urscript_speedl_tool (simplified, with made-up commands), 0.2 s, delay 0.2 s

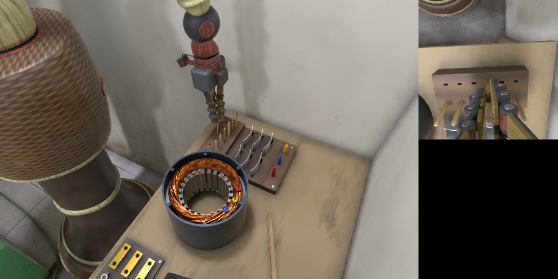R -5 578 586, 9 99 -5, 50 0 87, 6. Camera 684, -3 76 65, 100 4 0

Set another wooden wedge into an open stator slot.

speedl(in_tool([-0.017, -0.011, -0.164, 0.00, 0.00, 0.00]), a=5)
rq_move(255)
